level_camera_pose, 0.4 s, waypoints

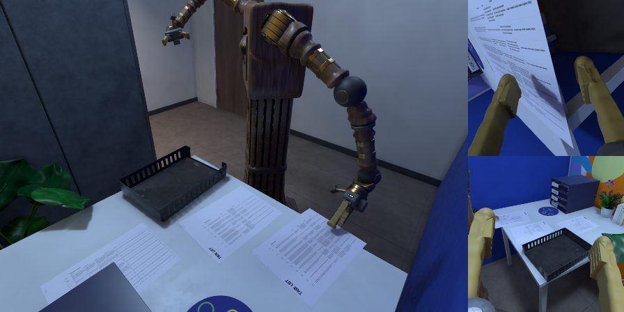R -273 149 1287, 26 7 -96, -94 22 -24, 100. L 342 634 584, -60 62 -51, 47 78 40, 60. Camera 1386, 0 53 85, 100 -1 0
R432537572526507404406522476100 L586658396440562449547578540060

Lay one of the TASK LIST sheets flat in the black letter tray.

L584654395434550444538587532060
